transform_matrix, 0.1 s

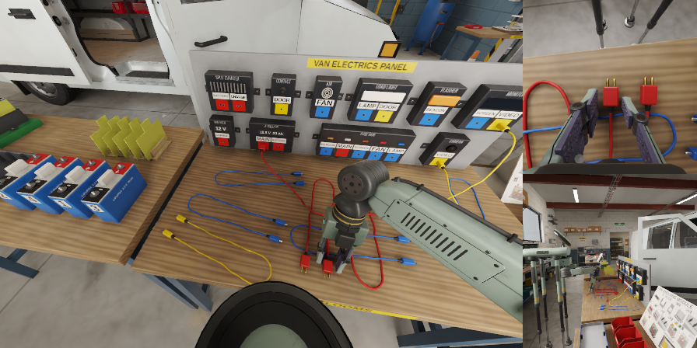R 445 -136 24, -26 3 -97, 12 99 0, 36. Base. Head 8 46. Camera 236 12 531, 69 10 -72, 15 -99 0
matrix: -0.959 0.121 -0.258 0.445 0.117 0.993 0.033 -0.136 0.260 0.001 -0.966 0.024; gripper: 0.036
base: 0.000 0.000 0.000
head: 0.146 0.802

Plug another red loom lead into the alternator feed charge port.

matrix: -0.959 0.121 -0.257 0.445 0.117 0.993 0.033 -0.136 0.259 0.001 -0.966 0.024; gripper: 0.000
